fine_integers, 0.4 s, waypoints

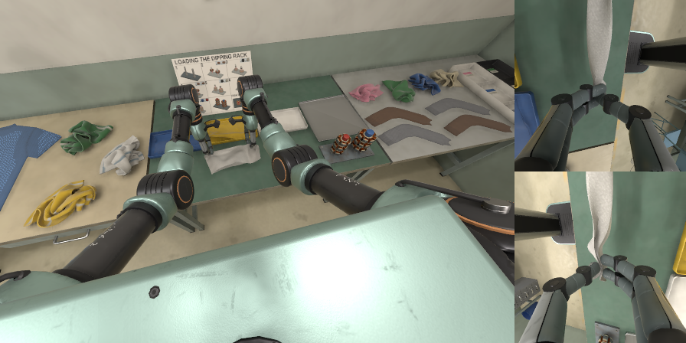R 572 -97 176, -26 7 -96, 97 1 -26, 0, tips 0 -8 143, 12 8 145, -12 10 146. L 572 86 176, -26 -7 -96, -97 2 26, 0, tips 0 0 142, 12 0 144, -12 -7 148. Base. Camera 119 -15 769, 47 -11 -88, -23 -97 0
57238,-9683,17606,-20451,-20538,2000,0,0,-797,14334,1151,781,14508,-1152,970,14567,57181,8574,17603,20413,-20605,-2026,0,0,25,14240,1151,49,14352,-1152,-727,14765,0,0,0

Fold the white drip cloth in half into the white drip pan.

57200,-9734,17568,-20470,-20552,1993,0,0,42,13942,1151,192,14237,-1151,263,14280,57153,8602,17625,20415,-20605,-2026,0,0,-612,13906,1152,322,14246,-1151,454,14233,25,1,0
